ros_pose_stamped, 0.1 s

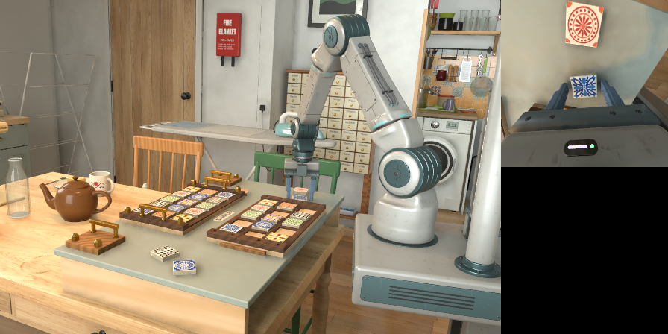R 348 -327 127, 0 0 -100, -99 -15 0, 64. Base. Camera 201 1093 556, 21 -95 -23, -97 -23 4
pose: {position: {x: 0.3477, y: -0.3268, z: 0.1269}, orientation: {x: 0.758, y: -0.652, z: -0.001, w: 0.002}}
gripper: {position: 0.0635}
base: {forward: 0.0000, left: 0.0000, turn_left: 0.000}

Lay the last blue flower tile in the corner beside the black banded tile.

pose: {position: {x: 0.3473, y: -0.3268, z: 0.1272}, orientation: {x: 0.757, y: -0.653, z: -0.001, w: 0.002}}
gripper: {position: 0.0384}
